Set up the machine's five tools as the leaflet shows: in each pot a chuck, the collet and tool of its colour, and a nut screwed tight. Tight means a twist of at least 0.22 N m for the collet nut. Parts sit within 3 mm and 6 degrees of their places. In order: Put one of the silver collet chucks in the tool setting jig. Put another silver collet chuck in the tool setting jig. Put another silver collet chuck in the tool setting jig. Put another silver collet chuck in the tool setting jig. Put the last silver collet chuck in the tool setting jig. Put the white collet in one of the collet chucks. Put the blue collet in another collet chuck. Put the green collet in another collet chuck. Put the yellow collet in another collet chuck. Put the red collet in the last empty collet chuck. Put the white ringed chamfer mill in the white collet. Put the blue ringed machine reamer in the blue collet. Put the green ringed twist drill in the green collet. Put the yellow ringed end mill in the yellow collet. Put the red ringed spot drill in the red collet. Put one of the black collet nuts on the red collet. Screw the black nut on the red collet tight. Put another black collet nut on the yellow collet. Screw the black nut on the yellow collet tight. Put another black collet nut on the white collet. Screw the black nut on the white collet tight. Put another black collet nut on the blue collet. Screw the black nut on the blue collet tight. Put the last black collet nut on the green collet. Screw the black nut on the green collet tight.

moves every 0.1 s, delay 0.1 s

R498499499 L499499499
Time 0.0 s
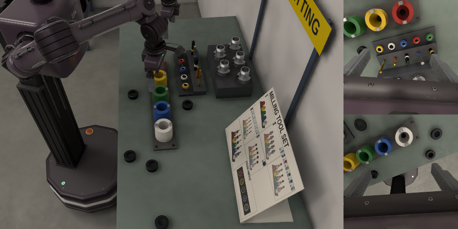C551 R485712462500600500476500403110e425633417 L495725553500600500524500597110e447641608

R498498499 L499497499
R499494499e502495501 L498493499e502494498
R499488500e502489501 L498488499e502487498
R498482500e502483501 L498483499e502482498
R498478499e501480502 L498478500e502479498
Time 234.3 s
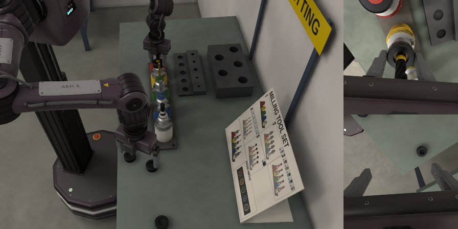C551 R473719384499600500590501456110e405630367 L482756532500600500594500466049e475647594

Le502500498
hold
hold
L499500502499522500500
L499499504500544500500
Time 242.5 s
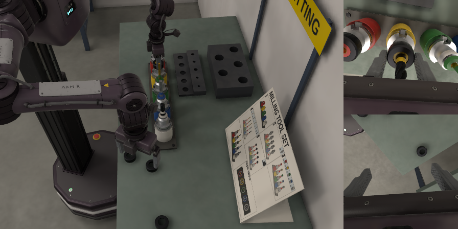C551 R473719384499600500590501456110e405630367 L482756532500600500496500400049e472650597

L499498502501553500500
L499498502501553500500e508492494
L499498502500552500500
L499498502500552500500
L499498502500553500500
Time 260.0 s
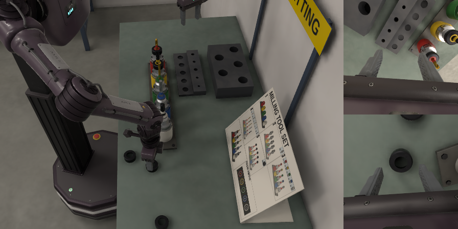C551 R479782419500600500519500598065e438657390 L518718558500600500418500443065e466629606

R496522501
R498518500
R499510500
hold
hold
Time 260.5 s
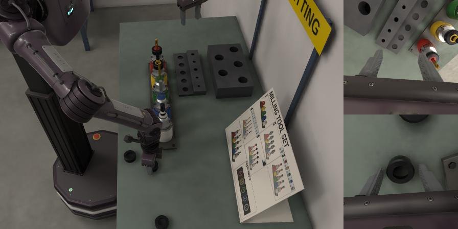C551 R478791420500600500519500598065e439663393 L518718558500600500418500443065e466629606

R499499499500500500473
hold
hold
hold
hold
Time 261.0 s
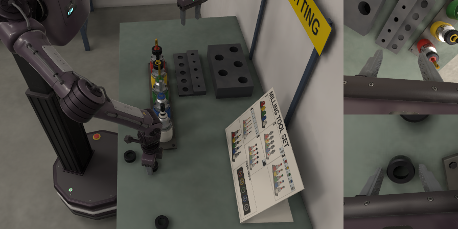C551 R478791419500600500519500598050e439663393 L518718558500600500418500443065e466629606

hold
hold
hold
R498486500
R498472500
R500459499 L498499500
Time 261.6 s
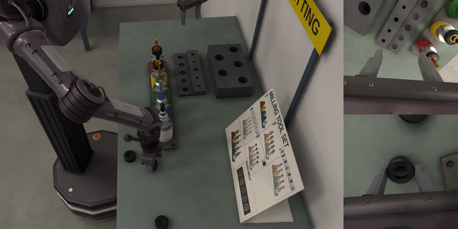C551 R478787419500600500519500598049e439661392 L518718558500600500418500443065e466629606

R499451499
R500448500
R500449502500499500500
R503454506500492500500e501474495
R507460510500483501500e508475502
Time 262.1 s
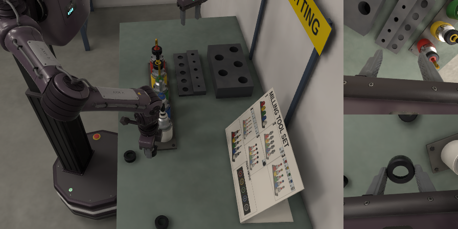C551 R479759420501600500514500599049e434643382 L518718558500600500418500443065e466628606

R511464515500473501500e512479507
R514465518500467500500e516478511
R516464520500464500500 Le503499497
R514465521500464500500
R513469525501464500500
